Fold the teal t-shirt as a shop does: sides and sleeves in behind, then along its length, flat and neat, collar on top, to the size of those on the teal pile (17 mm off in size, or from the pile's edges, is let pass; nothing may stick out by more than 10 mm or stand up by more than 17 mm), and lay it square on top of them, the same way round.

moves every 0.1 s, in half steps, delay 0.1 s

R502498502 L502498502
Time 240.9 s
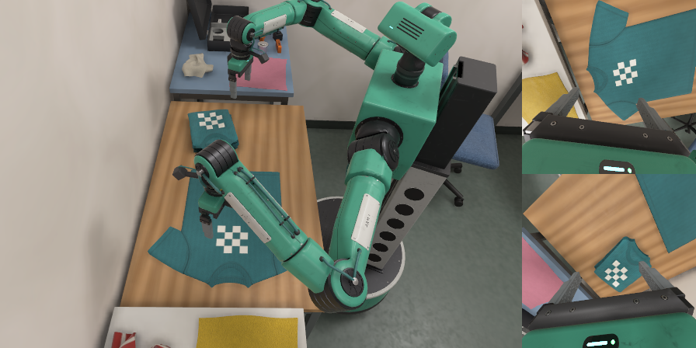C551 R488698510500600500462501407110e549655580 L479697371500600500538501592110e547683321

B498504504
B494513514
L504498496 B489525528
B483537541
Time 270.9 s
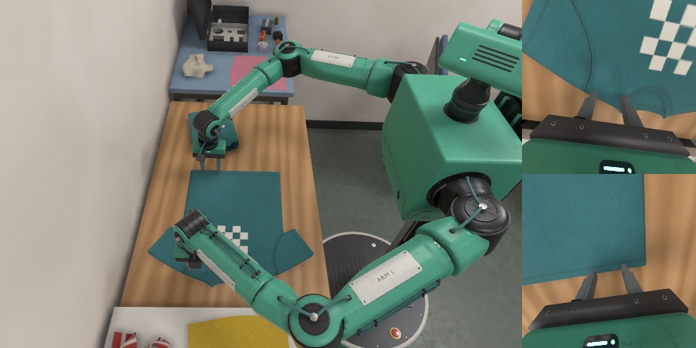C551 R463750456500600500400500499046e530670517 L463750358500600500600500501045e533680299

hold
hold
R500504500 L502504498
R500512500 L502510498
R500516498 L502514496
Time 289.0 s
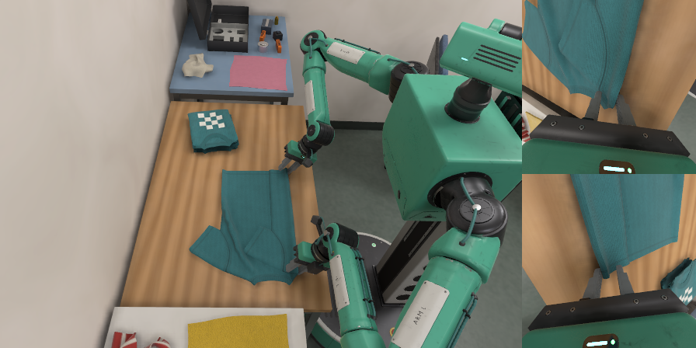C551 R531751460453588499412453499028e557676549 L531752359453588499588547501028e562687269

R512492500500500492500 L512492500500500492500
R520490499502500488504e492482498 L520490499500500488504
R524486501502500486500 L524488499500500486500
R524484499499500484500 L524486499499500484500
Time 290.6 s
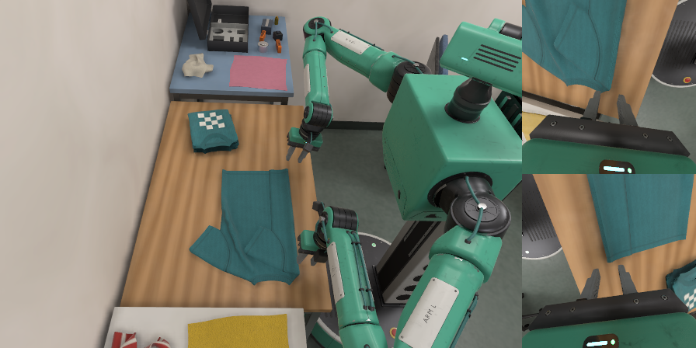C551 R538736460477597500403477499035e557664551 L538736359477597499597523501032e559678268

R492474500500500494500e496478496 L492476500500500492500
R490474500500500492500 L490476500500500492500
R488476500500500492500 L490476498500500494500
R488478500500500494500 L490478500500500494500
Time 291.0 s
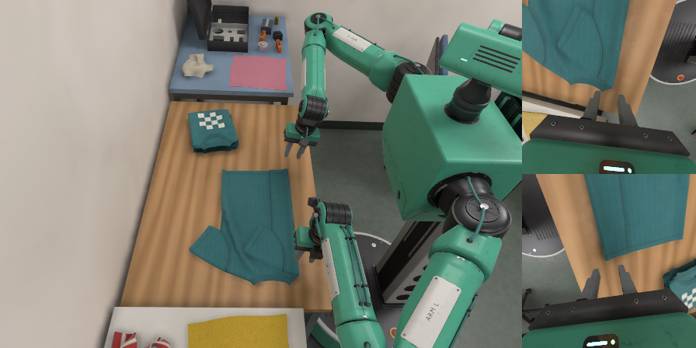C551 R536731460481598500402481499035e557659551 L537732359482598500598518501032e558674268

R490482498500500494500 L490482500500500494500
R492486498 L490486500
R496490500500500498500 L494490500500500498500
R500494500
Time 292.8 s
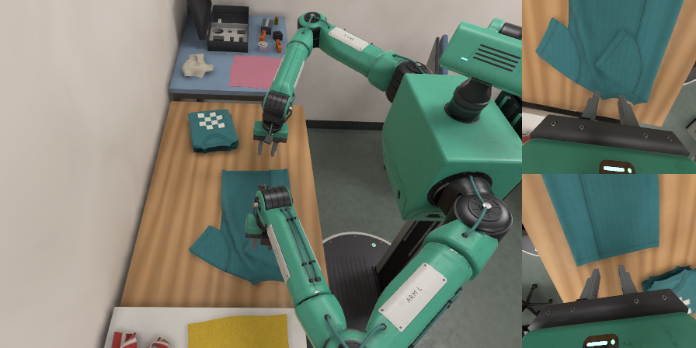C551 R511729459492600500400492499035e549656544 L505729367492600500600508501035e544671281

R444512498502500496500 L425508519500500496500
R446512496500500494500 L427508519500500496500
R448514496 L429510518500500496500
R450516498500500496500 L431510516500500496500
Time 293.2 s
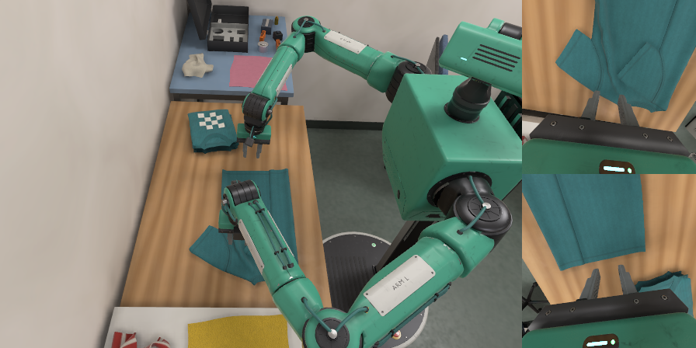C551 R499732458497600500400497499035e544658538 L488731371497600500600503501035e537672291

R452518498500500496500 L433512516e470504553
R452520498500500496500 L435516516500500498500e472502553
R456530496 L438528514e476508551
R458540497 L440542512
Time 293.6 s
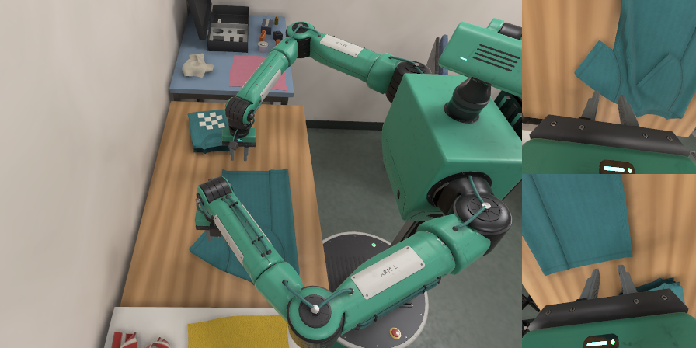C551 R488736457500600500400500499035e539661533 L474735374500600500600500501035e531673301

R462548497e479522469 L446554512
R466552497 L452556510
R474544499 L464550507
R484534499 L476538505
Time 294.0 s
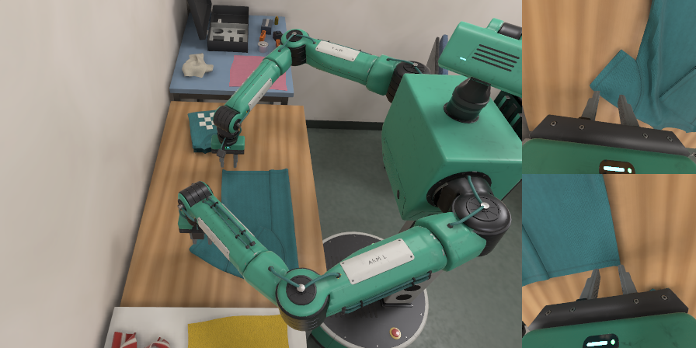C551 R479746457500600500400500499035e535665527 L462745376501600500600499501035e527677312

R492516500 L488520502
hold
hold
hold
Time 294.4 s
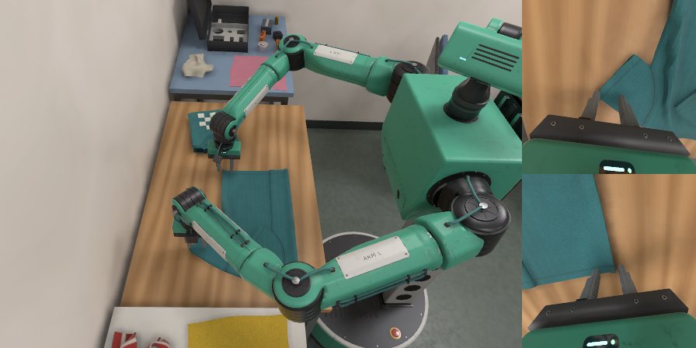C551 R476751457500600500400500499035e534668525 L458751377500600499600500501035e526680316

R502502498 L502504500
R500510498 L504512500
R500514500 L504516498502500500500
R500512500 L504514498
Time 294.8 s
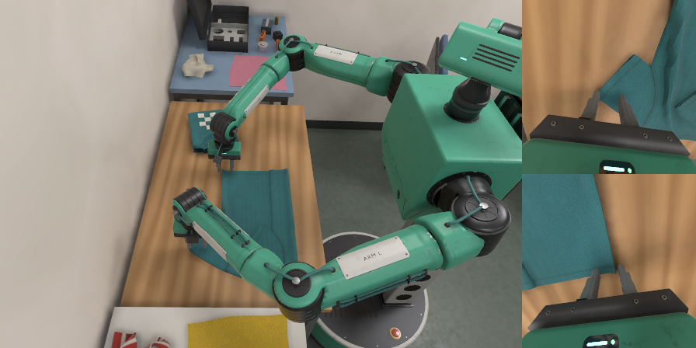C551 R476752457500600500400500499035e534668525 L459752377500600499600500501035e526681316

R502510498 L504514498
R502510498 L504514498
R502506500 L504508498
R502502500
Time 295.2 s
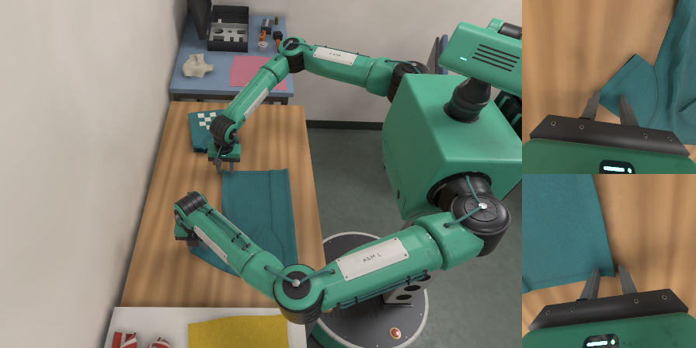C551 R476755457500600500400500499035e534670524 L459755377500600500600500501035e527683316

hold
hold
R504500500500500500494 L502500500500500500494
R506500500500500500489 L502500500500500500490
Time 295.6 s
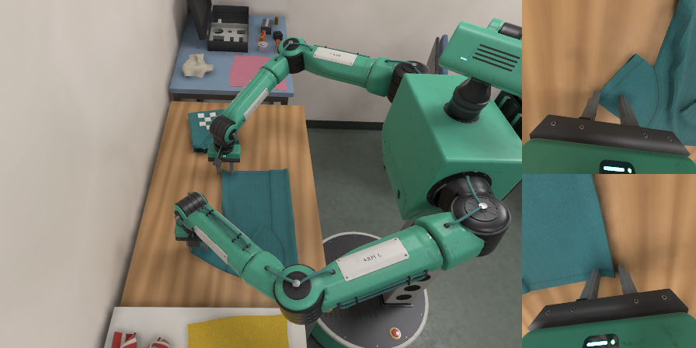C551 R476755457500600500400500499035e534670524 L459756377500600500600500501035e527683316

R508500500
R508500500500500500485 L502500498500500500494
R508500500
R508500500500500500492 L504500498500500500495
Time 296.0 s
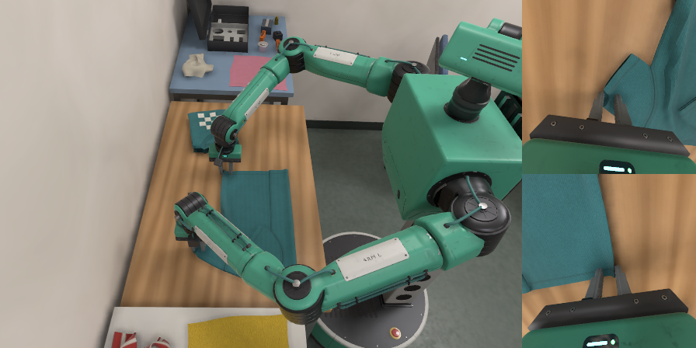C551 R477755457500600500400500499022e534670525 L459756377500600500600500501019e527683316

R508500500
R508500500500500500495 L502500500500500500495
R508500500 L502500500
R508500500500500500497 L504500500500500500497
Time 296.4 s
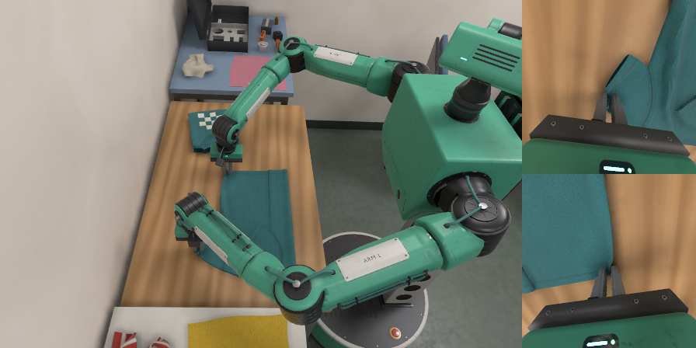C551 R478755457500600500400500499009e534670525 L459756377500600500600500501009e527683315

R508500500
R508500500500500500495 L502500498500500500495
R508500500
L504500500
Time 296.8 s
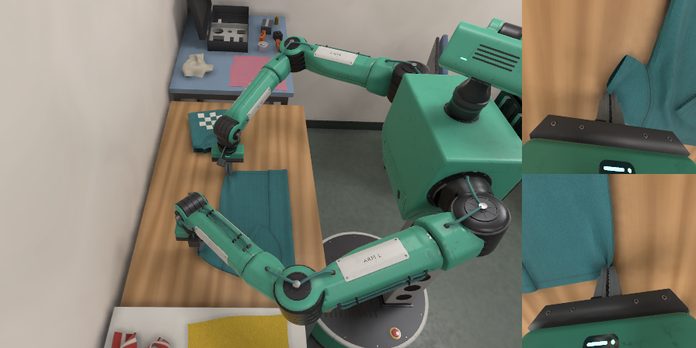C551 R479755457500600500400500499002e535670526 L459756377500600500600500501002e527683315

R504500500
hold
hold
R504498500500500502500 L504492498
R504494500500500504500 L506482498498500502500
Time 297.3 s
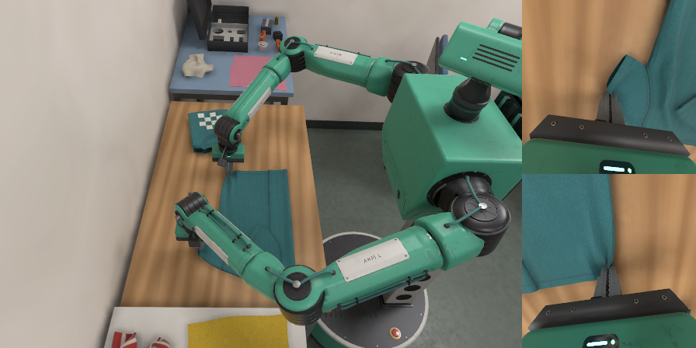C551 R480755457500600500400500499002e535670526 L459756377500600500600500501002e527683315

R504490500500500506500 L508468500498500506500
R504486500500500506500 L510460500500500508500
R506484500500500506500 L516458499500498508500
R506482500500500508500 L520458499500500506500e503478480
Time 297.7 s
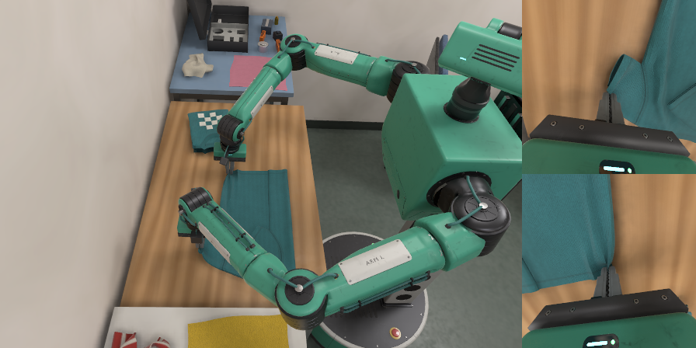C551 R480753457496600500400496499002e536669528 L461749377496600500600504501002e527681312

R506484500500500508500 L522460499500500506500e503478480
R508486500500500508500 L524462499500500506500e505480478
R510486500500500508500 L530464499500500506500
R512486500500500506500 L534464499500500508500
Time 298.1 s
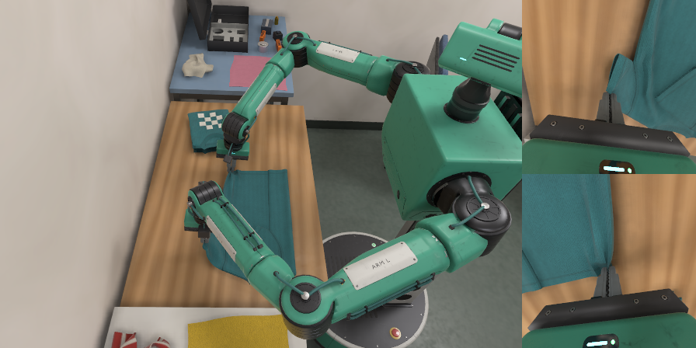C551 R482750457491600500400491499002e537667530 L465741377491600500600509501002e529676307

R512488500500500506500 L540470499500500508500
R512490500500500508500 L542472499500500506500
R512490500500500508500 L542476499500500506500
R512490500500500506500 L542480501500500506500
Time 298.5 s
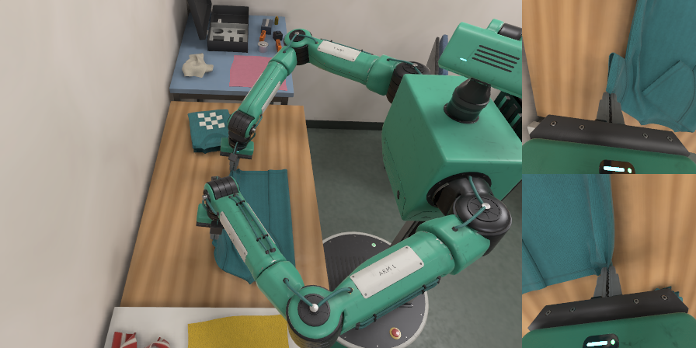C551 R484748457486599500401486499002e539666532 L473735377486599500599514501002e531673300

R514492500500500506500e504494506 L544482498500500506500
R514492500500500508500e504492506 L544484498500500506500
R514492500500500508500 L546486498500500506500
R514494500500500506500 L548490500500500506500
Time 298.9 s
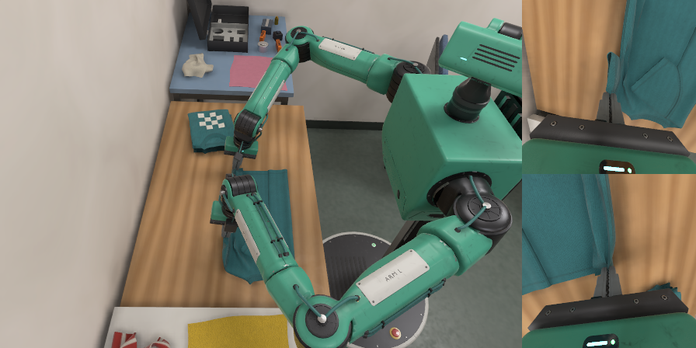C551 R486747457481598500402481499002e540665534 L482732377481598500598519501002e534672295

R514496500500500506500 L548494500500500506500
R514498500498500506500 L548498500500500506500
R514498500498500506500 L548502500500500506500
R514498500500500508500 L548504498498500506500
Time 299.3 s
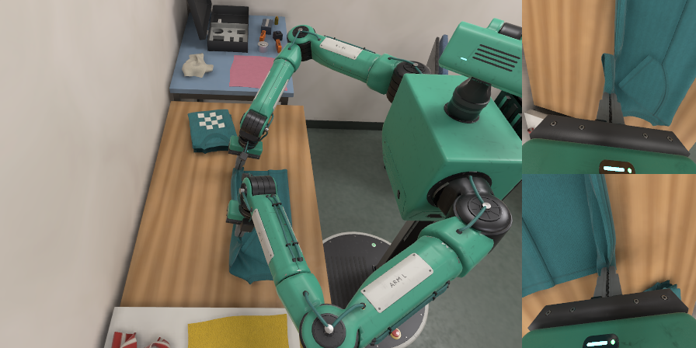C551 R489746457477597499403477499002e542665536 L491731377477597500597523501002e536672291

R514498500500500508500 L546506498498500506500
R516500499500500506500 L546506500500500506500e508504490
R514500500500500506500 L546508500500500506500e508504490
R514500500500500508500 L544510500500500508500e508506490
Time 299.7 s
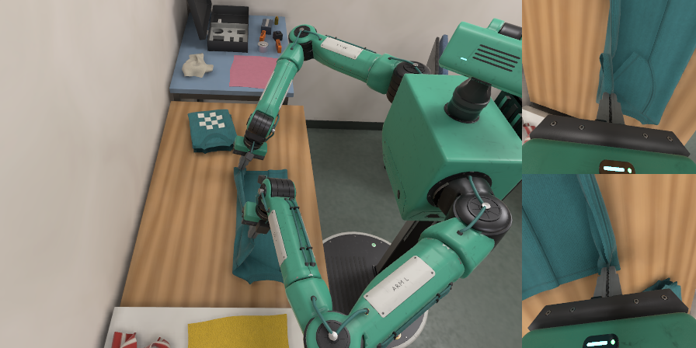C551 R492746457472596499404472499002e544665538 L501732377472596500596528501002e538673289

R514502500500500508500 L544518498500500508500
R512504502500500508500 L542522501500500506500
R510504500500500508500 L538526501500500506500
R510504500500500508500 L534528501500500508500
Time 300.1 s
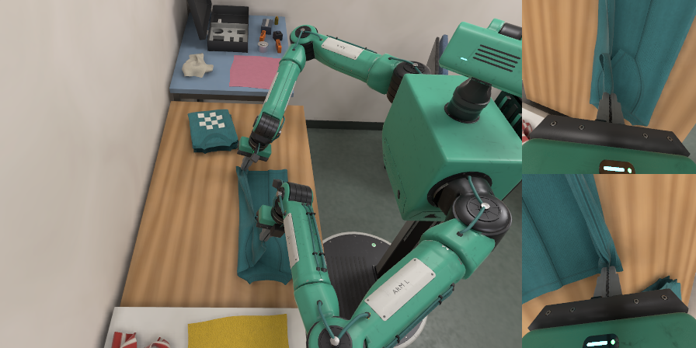C551 R494747457467594500406467499002e545666539 L509736377467595500595533501002e540675287

R510506500500500508500 L530532499500500508500
R510508500500500510500 L524534499500500508500
R508508500500500510500 L520536499500500508500
R506508500500500508500 L514534500500500508500
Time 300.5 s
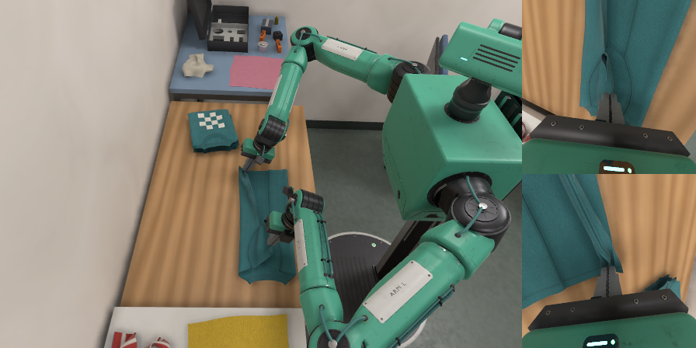C551 R495748457462593500407462499002e546668540 L514742377463593500593537501002e542680286

R504506500500500506500 L512530500500500508500
R502504500 L508522500
R502502500500500502500 L504512500
L502502500
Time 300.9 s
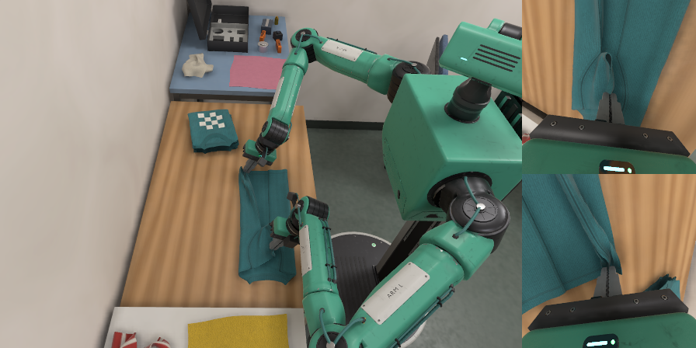C551 R496750457458591500409458499002e547669540 L516749377458591500591542501002e543685286

hold
hold
L502498500500500502500
hold
hold
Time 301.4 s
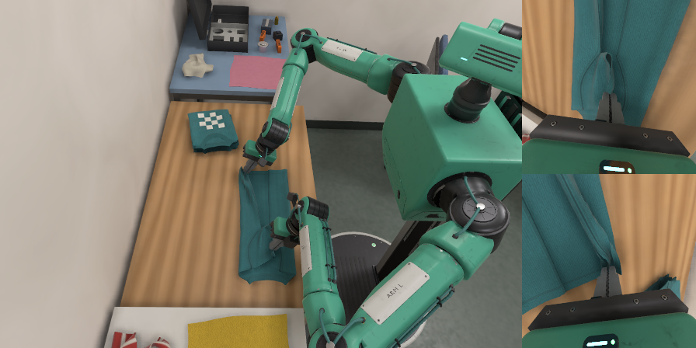C551 R496750457458591500409458499002e547670540 L516749377458591500591542501002e543686286

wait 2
R506498500500500504500 L502500500500500504500
R510500500498500508500 L502500500500500506500
R514502500498500510500 L504500500500500508500
R514500500500500508500 L504500500500500508500
